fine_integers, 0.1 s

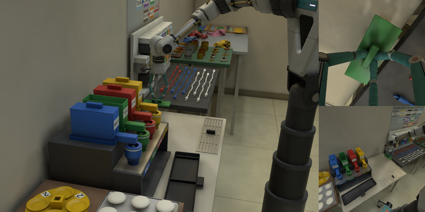R 410 -623 72, 0 0 -100, -37 -93 0, 8, tips 0 -15 199, 6 7 197, -4 7 197. Base. Camera 765 1079 742, -20 -91 -37, -98 20 3
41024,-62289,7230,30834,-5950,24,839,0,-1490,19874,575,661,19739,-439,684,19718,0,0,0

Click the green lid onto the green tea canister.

41827,-60530,14039,30902,-6112,21,0,0,128,19288,-710,-431,19104,761,-516,19018,-9,-9,1
